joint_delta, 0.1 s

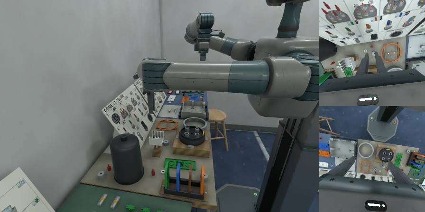R joints 104 37 -70 139 -61 99 -74, 358 -146 369, 0 1 -100, 0 100 1, 128. L joints 92 6 -96 81 -88 85 -106, 627 -59 175, 0 0 -100, 0 -100 0, 24. Torso joints 742. Base. Camera 373 785 601, 22 -88 -41, -97 -22 -4

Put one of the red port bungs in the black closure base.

R463619513538489526417500 L450495470487457456498500 B500500500
